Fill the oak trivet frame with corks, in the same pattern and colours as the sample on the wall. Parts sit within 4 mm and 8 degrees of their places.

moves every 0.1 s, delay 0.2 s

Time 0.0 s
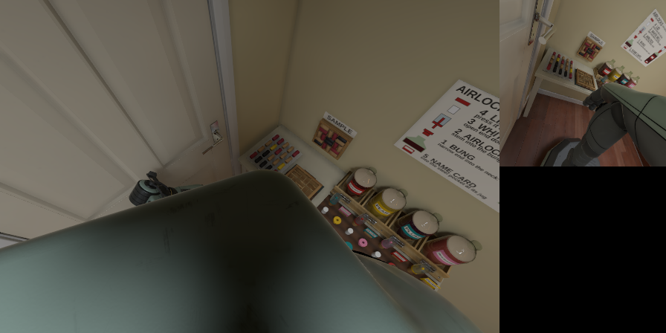C561 R445714329500600500595500533115t519487648i527625649m505626650r484626645e484660260 E571561

hold
E491499
E467496
E434493
E402489
E380486
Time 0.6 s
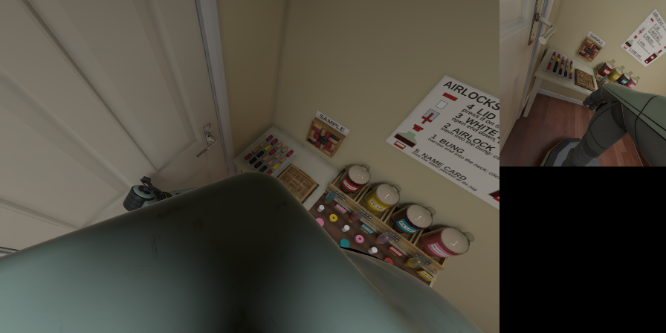C560 R438714324500600500592500540115t519487648i527625649m505626650r484626645e482660258 E566560

E372485
E381487
E404489
E439493
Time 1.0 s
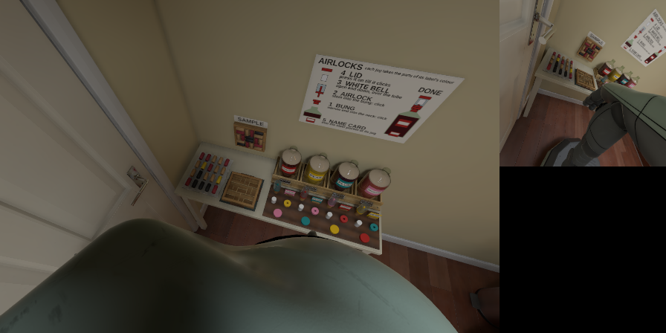C557 R402715283500600500561500579115t519487648i527625649m505626650r484626645e472661246 E537557

hold
hold
hold
hold
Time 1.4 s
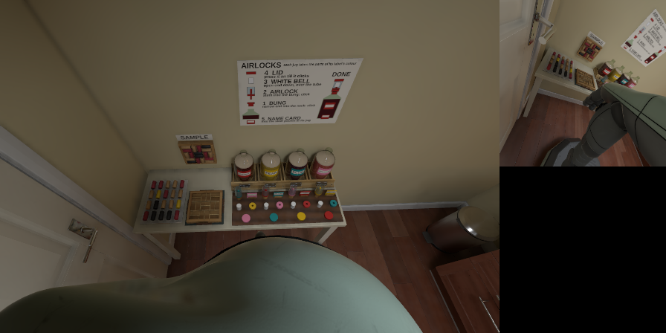C555 R392716255500600500537500593115t519487648i527625649m505626650r484626645e469661238 E522555

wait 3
Ri499500500m500496500
Ri497500500m500472496r500482501
Ri494500500m501440475r500449490
Ri494500499m502438453r502426457
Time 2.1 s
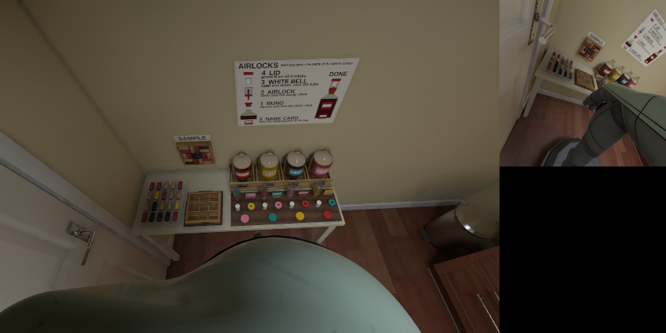C555 R392716254500600500537500593115t519487648i527625649m505623650r484626645e469661238 E521555

Rm502459449r503443438
Ri498501499m502484468r503474446
hold
Rm501498493
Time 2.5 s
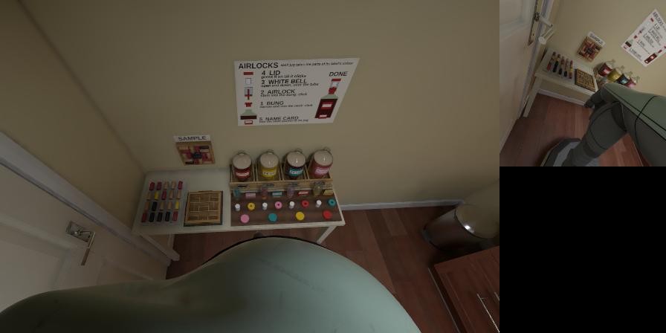C555 R392716254500600500537500593082t519487647i521621650m507556600r486549596e469661238 E521555

Rt500501500i499501500r500500498
R503500505500498500500t500504501i499497500m500500496
R507500513500495500500t500507501i500494500
R513499527501490499500t500510501i500491500
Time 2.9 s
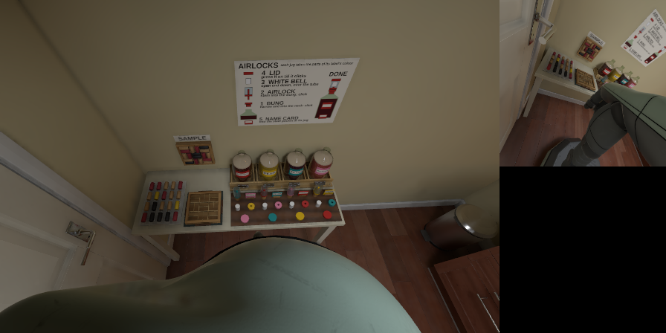C555 R392716254500600500536500593080t520488648i520620650m508553590r487548580e469661238 E521555

R519499541502486499500t500511500i500490499
R521496548502483499500t500511500i500490500
R519492550502481499500t500511500i500490500
R516487551502481500500t500511500i500490500
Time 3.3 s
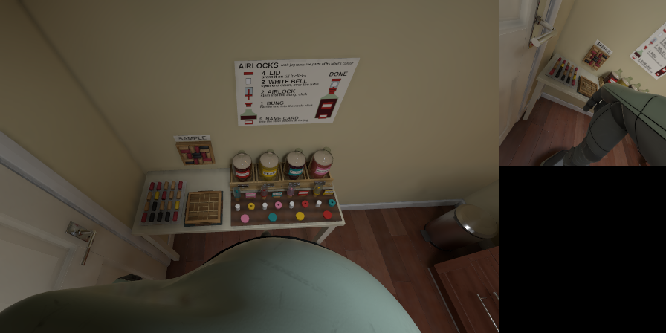C555 R398716268501600501520499598062t520500649i520608650m508553590r487548580e479664242 E521555

R512483551503482500500t500511500i500489500
R509481551503482499500t500511500i500489500
R507480551503481499500t500510500i500489500
R505480550503481500500t499510500i500489500
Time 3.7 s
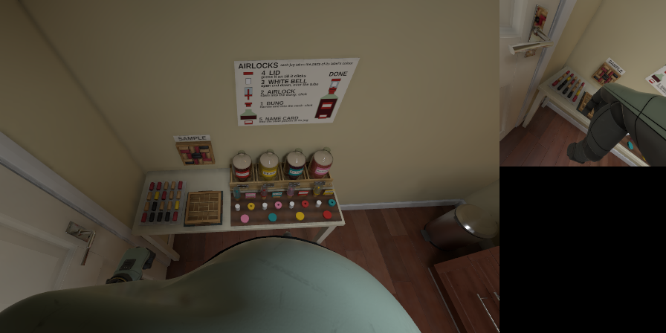C555 R404709291502600503491497600042t520513649i520595650m508553590r487548580e493667245 E521555

R503480550503481500500t500510500i501488500
R501480550503482499500t500510500i501493500
R499479551503482499500t500510500i500495500
R497479551503481500500t500500499i500497500
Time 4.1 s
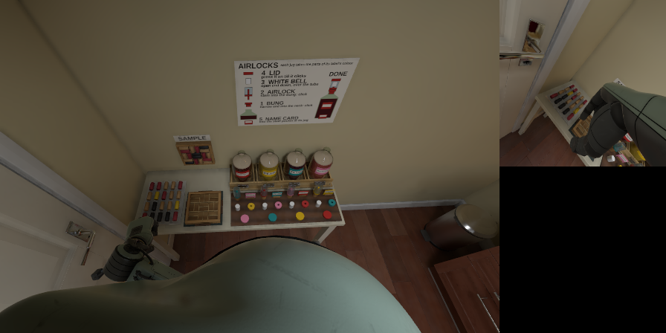C555 R407701313502600506463495593023t519525649i520582650m508553590r487548580e496667247 E521555

R496480551503481500500t501509498i502486497m500500498r500500498
R496481550502482500500t500501500i500498500m499500500r500501500
R495482550502482500500t500503500m500500501r500500501
R494486551503481499500t500501501m500500501r500500501
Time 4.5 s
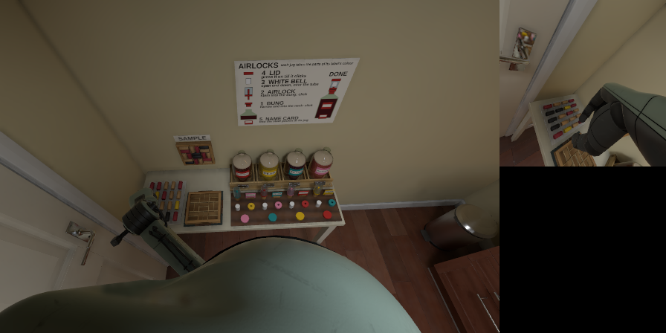C555 R406692335501599510438493578011t520533648i522572649m508553589r487548579e490666254 E521555

R494490551503481499500t500506499i501494498m500500499r500500499
R494493550502482500500t500499500i500501500m500500499r500500499
R494496550502482500500t500501500
R495498549502482499500m500500501r500500501
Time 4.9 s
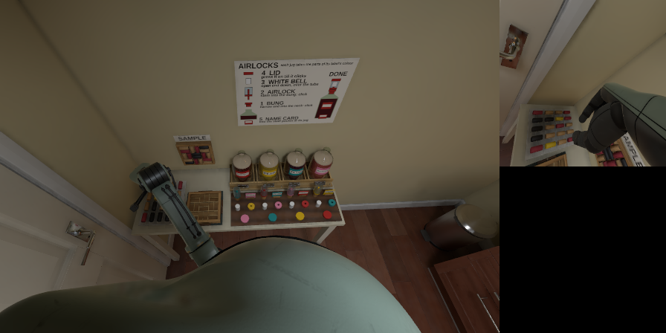C555 R403687358500599513418492557008t520536648i521573649m508553589r487549579e481661270 E521555

R495499548502482499500
R496500544501484500500
R497500539501486500500
R498499535502487500500
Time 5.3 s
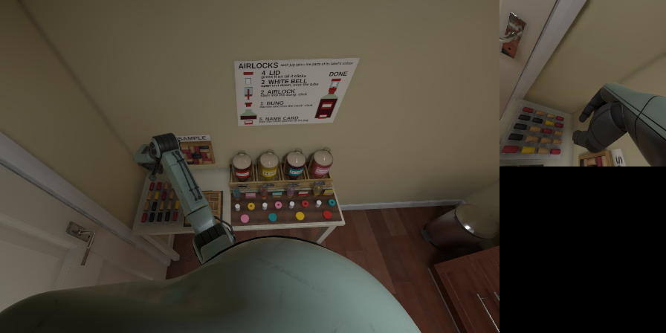C555 R401686379498599515406493532010t520536648i521577650m508553590r487549580e475652290 E521555

R498499531502488500500
R499499527501490500500
R499499525501491500500
R500500524501492500500
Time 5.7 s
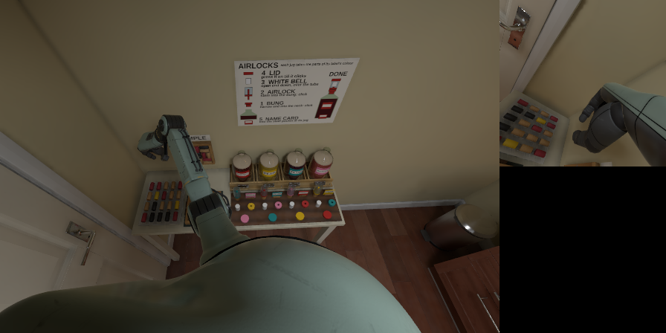C555 R400686394495599516401493513010t520536648i521577650m508553590r487549580e471639307 E521555

R500500520501493500500
R500499517501493500500
R501499514501495500500
R501498509501497500500
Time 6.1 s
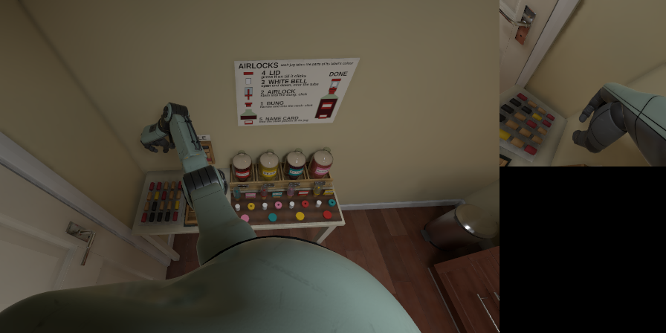C555 R400687404494598516400494501010t520536648i521577650m508553590r487549580e469624320 E521555

R501499504500498500500
R500499502
hold
hold
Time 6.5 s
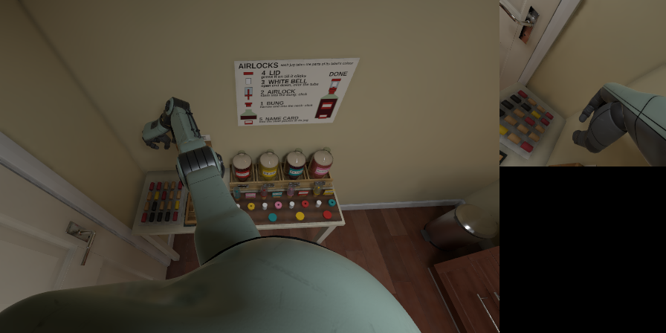C555 R400686408493598516400494496010t520536648i521577650m508553590r487549580e467613327 E521555

hold
hold
R502500501 B500500501
B501500502
R502500500 B501500504
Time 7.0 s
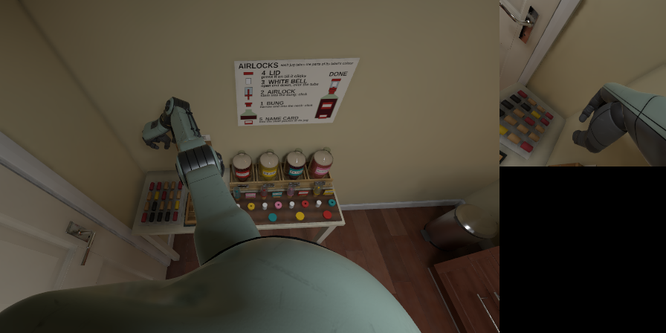C555 R400686408493598516400494496010t520536648i521577650m508553590r487549580e467612327 E521555

R503500500500501500500 B501500506
R504500501 B501500507
R505499501 B502500508
R508500502500501500500 B502500509
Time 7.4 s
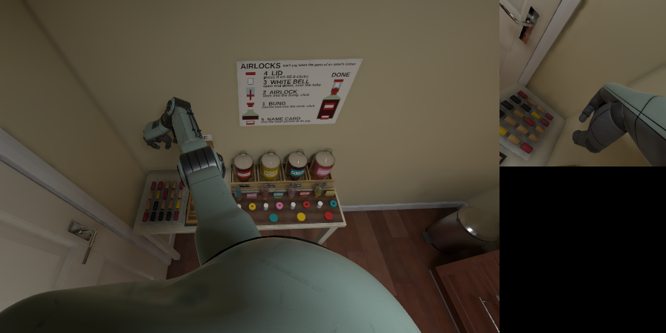C555 R401686408493598516400494497010t520536648i521577650m508553590r487549580e468614327 E521555

R510501503500502500500 B503500511
R511500503500502500500 B503500512
R512499504500502500500 B503500513
R514500504500503499500 B503500514
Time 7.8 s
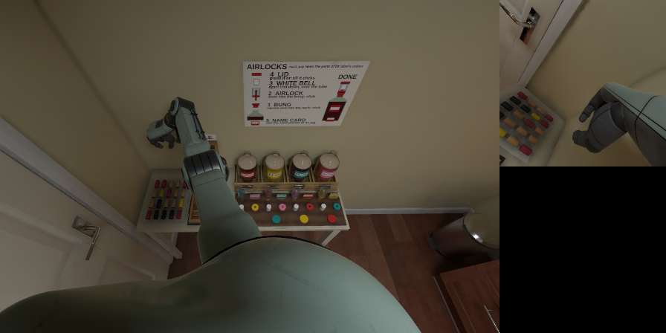C555 R405686409494598517400494499010t520536648i521577650m508553590r487549580e470616326 E521555

R515500504500503499500 B503500516
R517500504500503500500 B504500517
R519500505500503500500 B504500518
R520501506500503500500 B504500518
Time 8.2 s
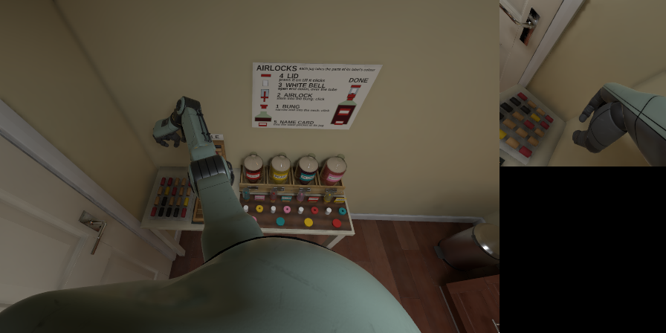C555 R411686411495598517400494503010t520536648i521577650m508553590r487549580e474620325 E521555

R521500506500503500500 B505500519
R523500505500504500500 B505500520
R524500505500504500500 B505500521
R524500505500504500500 B505500522
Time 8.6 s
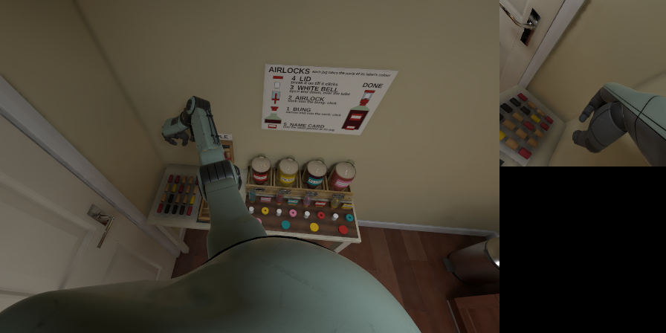C555 R420686413495598517401494508010t520536648i521577650m508553590r487549580e479623324 E521555

R525500505500504500500 B505500523
R527500505500504500500 B505500523
R528500504500504500500 B505500523
R529500504500505499500 B506500524
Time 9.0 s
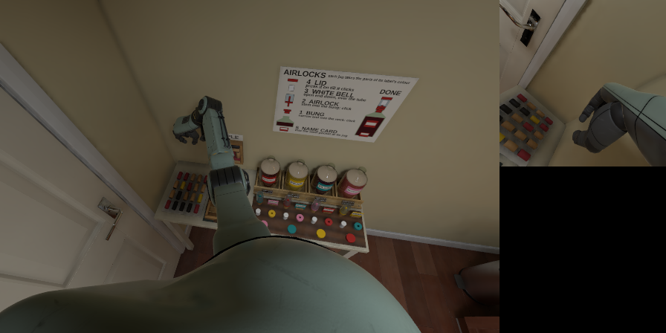C555 R432686416496598518401494514010t520536648i521577650m508553590r487549580e484627322 E521555

R529500504500505499500 B506500524
R530501504499505500500 B506500524
R530500504500505500500 B505500524
R530499502500505500500 B505500525
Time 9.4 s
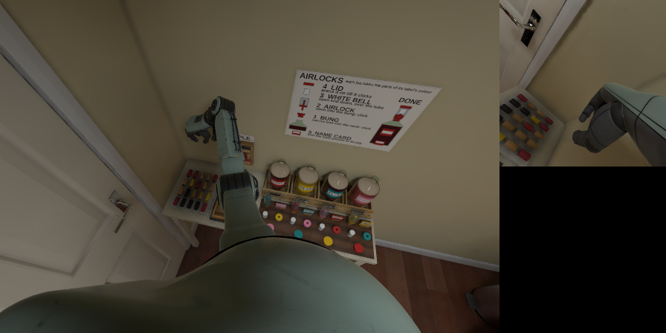C555 R445686417498598518403494521010t520536648i521577650m508553590r487549580e490631320 E521555

R531500501500505500500 B506500525
R531500501500504500500 B506500524
R531500501500505499500 B506500524
R531501501500505499500 B505500524
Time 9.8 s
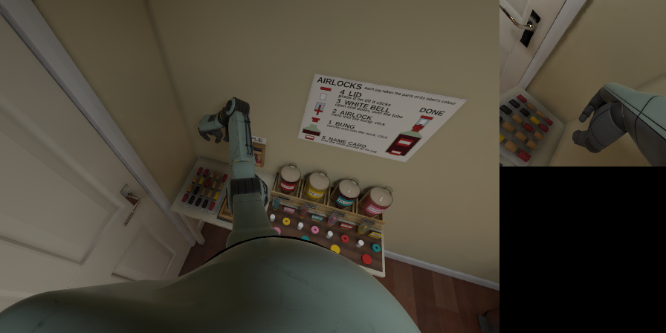C555 R458686418499598518404493529010t520536648i521577650m508553590r487549580e497635319 E521555

R530500500499505500500 B505500523
R530499499499505500500 B505500523
R529500498500504500500 B506500523
R529501498500504500500 B505500522
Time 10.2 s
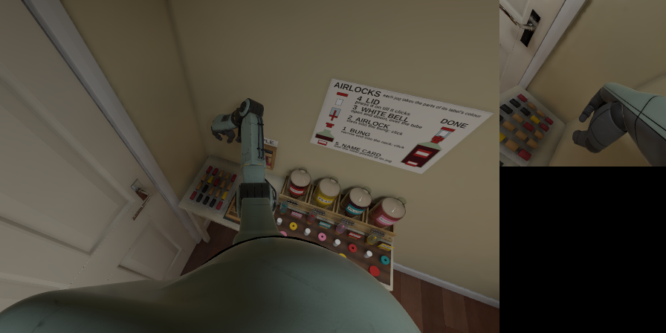C555 R472686418500598518407494536010t520536648i521577650m508553590r487549580e502637316 E521555

R529501499500505500500 B505500521
R528500498500505499500 B505500520
R527500496500504499500 B505500519
R525499497500504500500 B504500518
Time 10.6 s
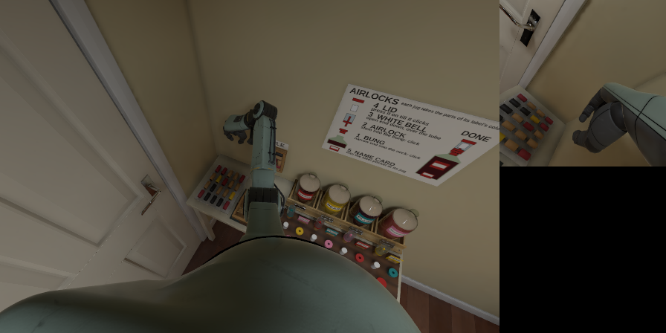C555 R485686417501598518410493543010t520536648i521577650m508553590r487549580e508639313 E521555

R524499497500504500500 B504500518
R523500497500504500500 B504500517
R522501496500503500500 B504500515
R521501496499503500500 B503500514
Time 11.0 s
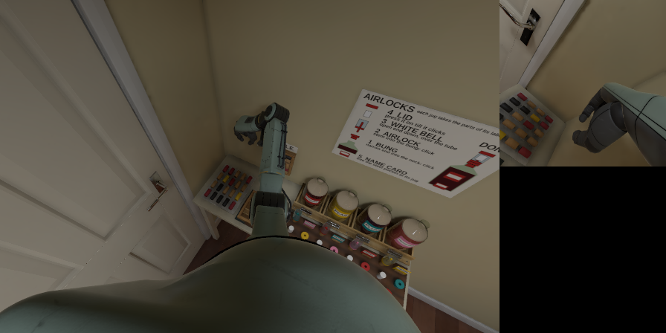C555 R496686416503598518413494548010t520536648i521577650m508553590r487549580e512641311 E521555

R520500497499503500500 B503500513
R518499497500503499500 B503500512
R516499497500503499500 B502500511
R515500497500503500500 B502500510
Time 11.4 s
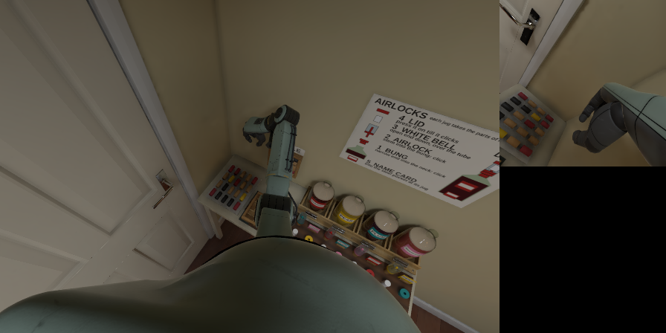C555 R505686414503598517415494552010t520536648i521577650m508553590r487549580e516642309 E521555

R514500497 B502500508
R512500497500502500500 B502500506
R510500498 B501500505
R509500498500501500500 B501500504
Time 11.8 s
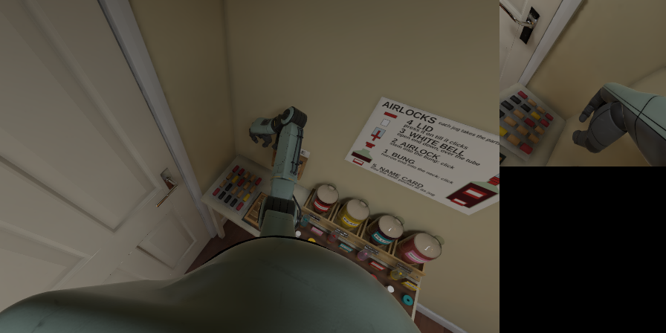C555 R512686413504598517417494555010t520536648i521577650m508553590r487549580e518643308 E521555

R507500499500501500500
R505500499 B500500501
R504500499500501500500
R503500499
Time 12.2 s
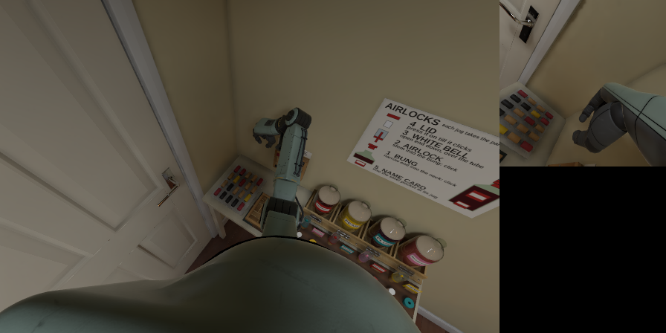C555 R515686412504598517418494557010t520536648i521577650m508553590r487549580e519644307 E521555

R502500500
R501500500
hold
hold
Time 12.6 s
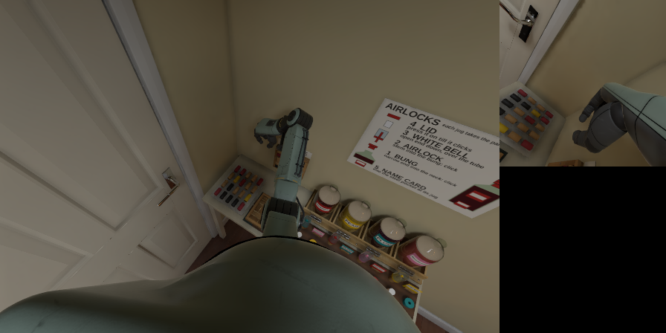C555 R516686412505598517418494557010t520536648i521577650m508553590r487549580e520644307 E521555

R500501500
R500503500e500503500
R500507500e500508500
R500512500e500513500
R500516500e500516500
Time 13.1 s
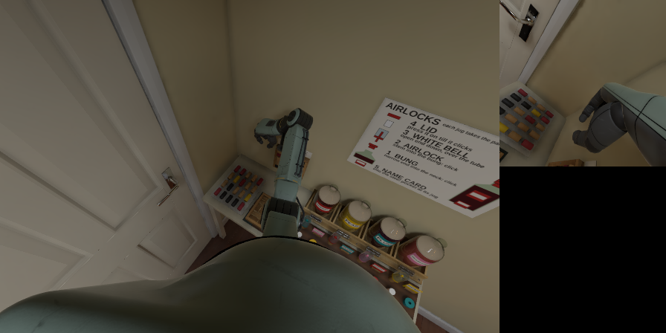C555 R516686412505598517418494557010t520536648i521577650m508553590r487549580e520643307 E521555

R500519500e500519500
R500522500e500521500
R500526500e500522499
R500524500e500521499
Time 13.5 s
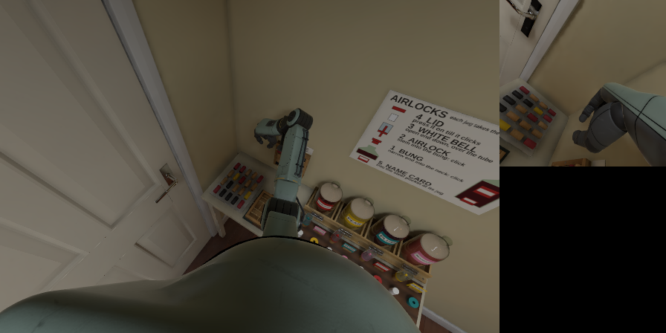C555 R516687412505598517418494557010t520536648i521577650m508553590r487549580e520643307 E521555

R500521500e500520500
R500519500e500520500
R500520500e500520500
R500520500e500520500
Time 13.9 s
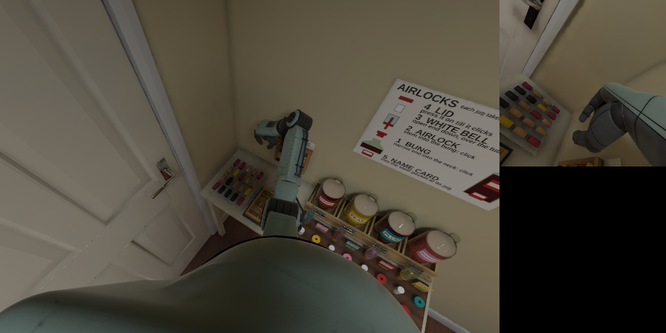C555 R516688412505598517418494557010t520536648i521577650m508553590r487549580e520643307 E521555

R500519500e500520500
R500520500e500520500
R500520500e500520500
R500519500e500520500
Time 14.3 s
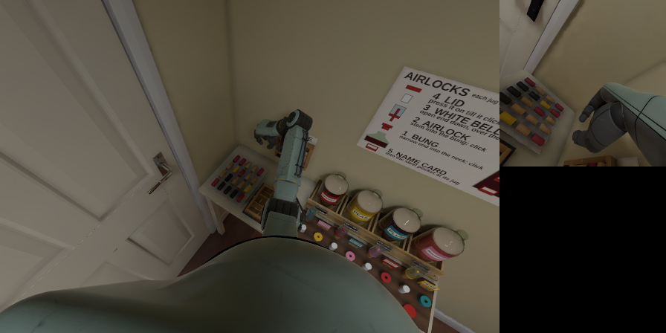C555 R516688412505598517418494557010t520536648i521577650m508553590r487549580e520643307 E521555

R500520500e500520500
R500520500e500520500
R500519500e500520500
R500520500e500520500
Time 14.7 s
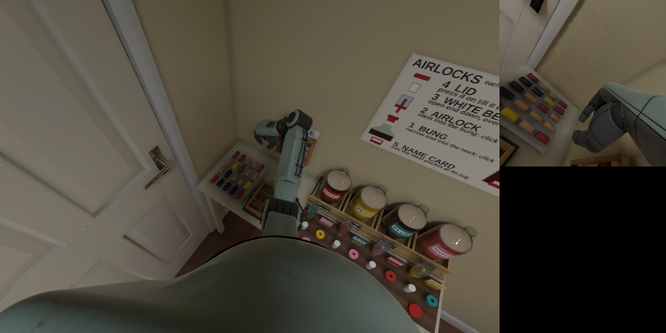C555 R516688412505598517418494557010t520536648i521577650m508553590r487549580e520643307 E521555

R500519500e500520500
R500520499e500521500
R500521500e500521500
R500521500e500521500
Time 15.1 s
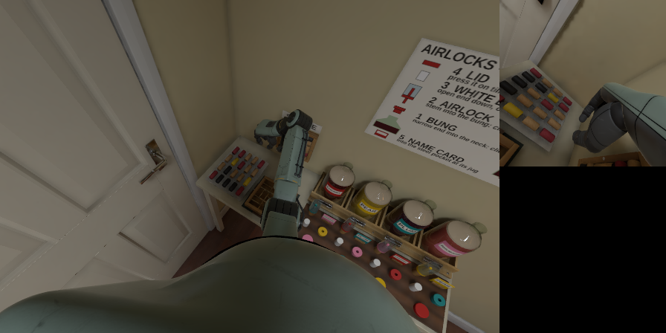C555 R516688412505598517418494557010t520536648i521577650m508553590r487549580e520643307 E521555

R500519500e500521500
R500520500e500521500
R500521500e500521500
R500520500e500521500
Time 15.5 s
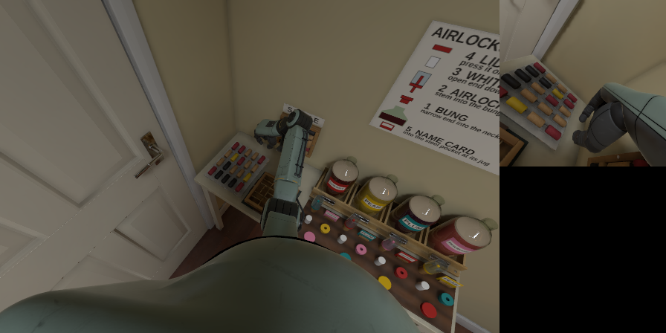C555 R516688412505598517418494557010t520536648i521577650m508553590r487549580e520643307 E521555

R500521500e500521500
R500521500e500521500
R500520500e500521500
R500517500e500521500
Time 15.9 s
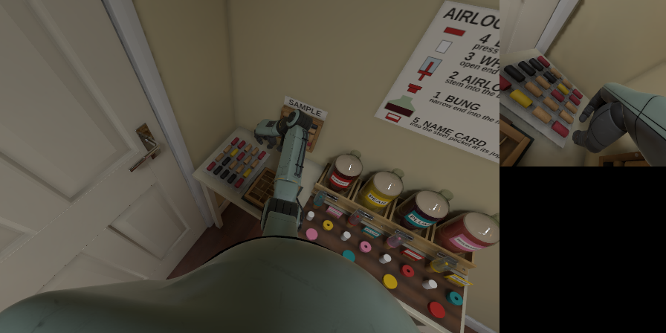C555 R516688412505598517418494557010t520536648i521577650m508553590r487549580e520643307 E521555

R500513500e500518500
R500509500e500512500
hold
hold
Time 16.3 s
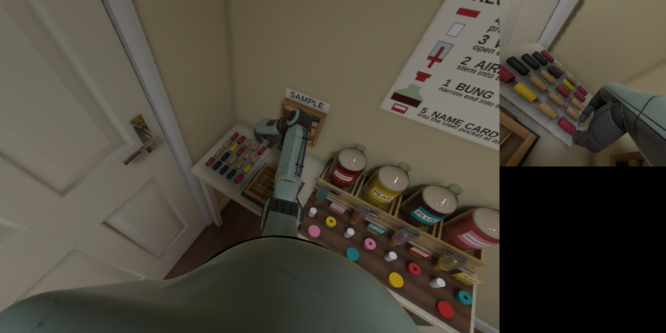C555 R516686412505598517418494557010t520536648i521577650m508553590r487549580e520643307 E521555

hold
hold
R497502498
R494503496500499500500
R493505496
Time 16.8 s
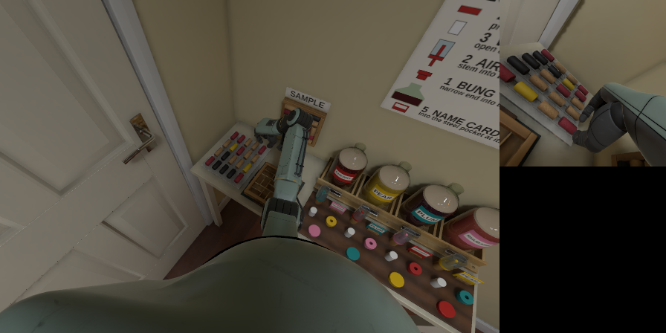C555 R516686412505598517418494557010t520536648i521577650m508553590r487549580e520644307 E521555

R494507498500499500500
R496513499
R499517500
R500515500
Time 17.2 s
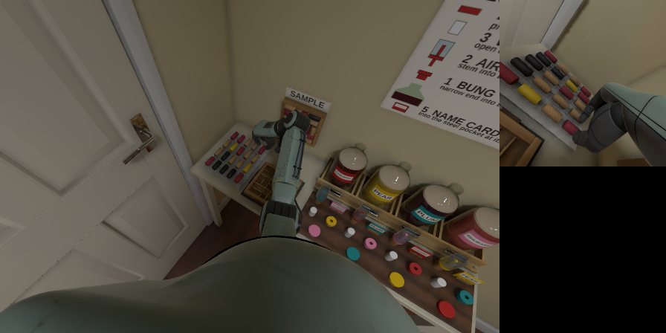C555 R514688411504598517418494556010t520536648i521577650m508553590r487549580e518645306 E521555

R500510500
R500506499
hold
hold
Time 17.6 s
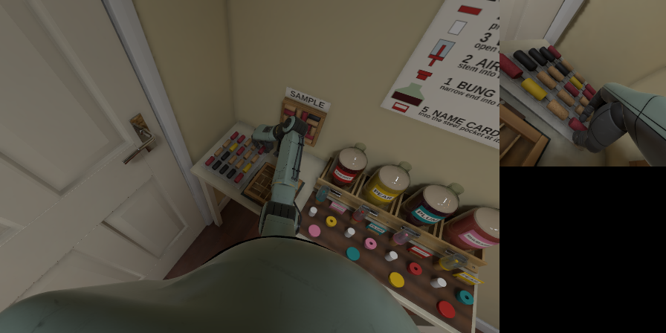C555 R513694411504598517418494556010t520536648i521577650m508553590r487549580e518646305 E521555

hold
R500501500t500503500i500497500
Rt499504500i500496500
Rt500504500
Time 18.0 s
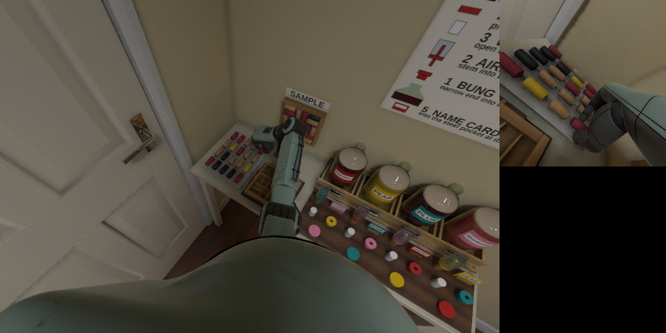C555 R513695411504598517418494556010t520536648i521576650m508553590r487549580e518646305 E521555

Rt500501500i500498500
Rt501505498i501495498m500500498r500500498
R500501501t500507498i501493498m500499496r500500496
R500497501t501508498
R500491499t501509498i501493498m500500496r500500496
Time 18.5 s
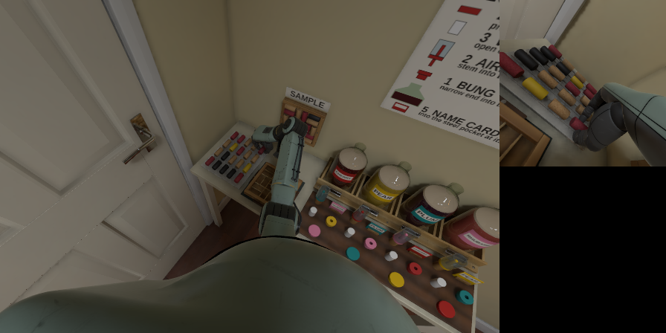C555 R513695411504598517418494556008t520536649i521574650m508553590r487549580e518646305 E521555

R502484495m500500496r500500497
R506480488t501506499i501494499m500500496r500500497
R513480474499500499500i501495499m500500496r500500497
R520484461498500498500i501494499m500500496r500501497
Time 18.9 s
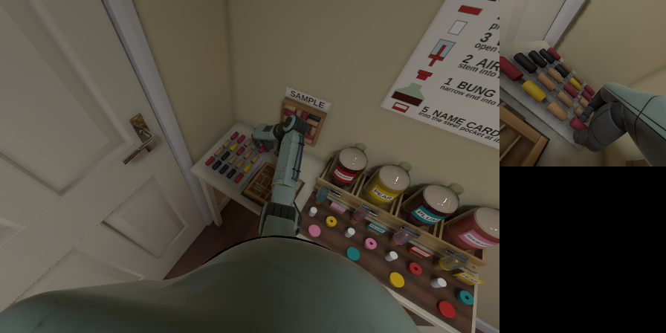C555 R514691410504598517418494556007t520537648i521574650m508553585r487549575e518646304 E521555

R524491454498500498500t501507498i501493498m500500496r500501497
R524498451t501508498m500500496r500501497
R523503452498500499500m500501497
R522505456497500498500m500501498r500501498
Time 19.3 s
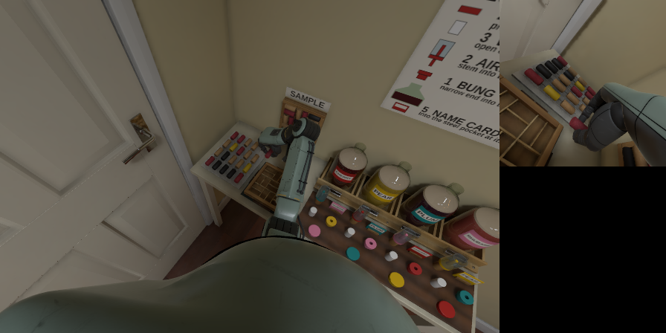C555 R522684395507598517418496556007t520537649i521574650m508553580r487550571e520653294 E521555

R518507464
R514508473
R509506484498500499500m500501499r499501499
R504503492
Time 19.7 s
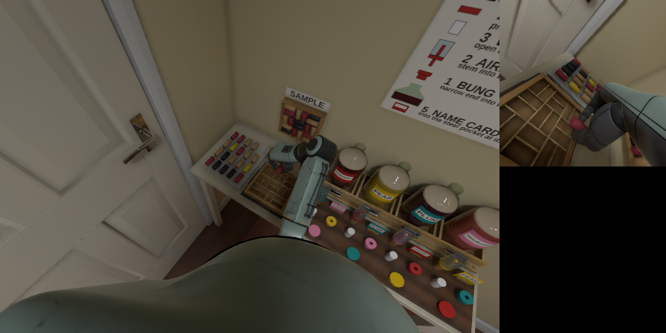C555 R531686376509598515418499557007t520537648i521574650m508554577r487551568e520659281 E521555

Rt501506498i501494498
Rt500504499i500496499m500499502r500500501
Ri500497499m500499504r501499503
Rm500499504r501499504
